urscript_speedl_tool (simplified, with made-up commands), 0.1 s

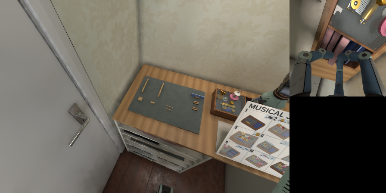R 609 621 341, 8 100 1, 38 -4 92, 10, tips 0 -20 133, 9 3 129, -3 8 132. Base. Camera 699, 0 82 58, 100 0 0

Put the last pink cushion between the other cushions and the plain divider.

speedl(in_tool([-0.003, -0.005, 0.008, -0.01, 0.10, 0.00]), a=5)
rq_move(255)
set_thumb([0.000, 0.000, 0.000])
set_index([0.000, 0.000, 0.000])
set_middle([0.000, 0.000, 0.000])
set_base([0.000, 0.000, 0.00])
